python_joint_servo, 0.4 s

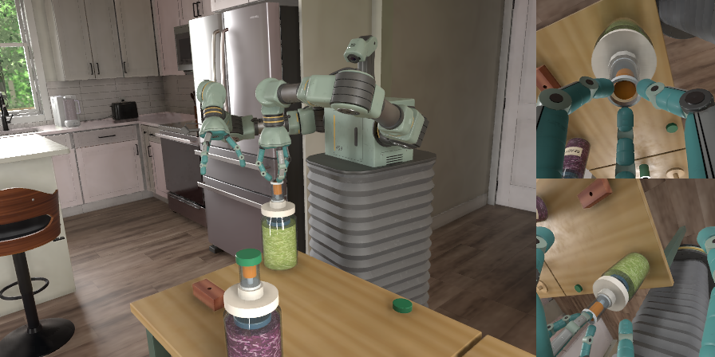R joints 84 27 -54 92 -132 119 -22, 555 -67 310, 15 43 -89, -67 -61 -41, 142, tips 0 -80 147, 69 40 147, -69 40 147. L joints 114 26 -98 110 -101 105 -112, 426 82 282, -1 1 -100, -94 -34 1, 28, tips 0 21 147, 19 -11 146, -19 -11 147. Torso joints 388. Base. Camera 994 1159 597, -43 -86 -26, -89 46 -5
right.servo_j([1.458, 0.470, -0.938, 1.613, -2.300, 2.070, -0.383])
right.gripper.move(0.142)
right.move_thumb(0.000, -0.080, 0.147)
right.move_index(0.069, 0.040, 0.147)
right.move_middle(-0.069, 0.040, 0.147)
left.servo_j([1.995, 0.456, -1.707, 1.914, -1.761, 1.825, -1.947])
left.gripper.move(0.028)
left.move_thumb(0.000, 0.021, 0.147)
left.move_index(0.019, -0.011, 0.146)
left.move_middle(-0.019, -0.011, 0.147)
torso.move(0.388)
base.move(0.000, 0.000, 0.000)

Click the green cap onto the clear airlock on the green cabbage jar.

right.move_middle(-0.070, 0.040, 0.147)
left.servo_j([2.006, 0.455, -1.704, 1.906, -1.754, 1.834, -1.958])
left.gripper.move(0.031)
left.move_thumb(0.000, 0.023, 0.146)
left.move_index(0.020, -0.012, 0.146)
left.move_middle(-0.020, -0.012, 0.147)
